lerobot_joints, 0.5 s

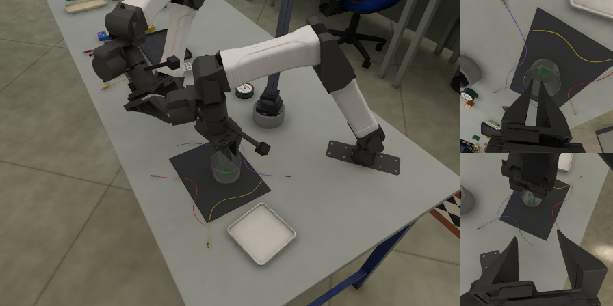R joints -6 -34 133 72 57 88, 225 -188 154, 19 53 -83, 98 -7 17, 75. L joints 59 35 67 83 78 -56, 255 -22 83, -22 -3 -98, 89 -42 -19, 14. Camera 750 179 697, -61 -26 -75, -37 93 -1
{"right_j1.pos": -6.1, "right_j2.pos": -33.9, "right_j3.pos": 133.0, "right_j4.pos": 72.1, "right_j5.pos": 57.1, "right_j6.pos": 87.8, "right_grip.pos": 100, "left_j1.pos": 59.0, "left_j2.pos": 34.9, "left_j3.pos": 67.5, "left_j4.pos": 82.8, "left_j5.pos": 78.4, "left_j6.pos": -56.0, "left_grip.pos": 19}

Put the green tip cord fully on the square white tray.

{"right_j1.pos": -6.1, "right_j2.pos": -33.9, "right_j3.pos": 133.0, "right_j4.pos": 72.1, "right_j5.pos": 57.1, "right_j6.pos": 87.8, "right_grip.pos": 100, "left_j1.pos": 59.3, "left_j2.pos": 35.5, "left_j3.pos": 75.7, "left_j4.pos": 74.5, "left_j5.pos": 78.4, "left_j6.pos": -56.4, "left_grip.pos": 19}
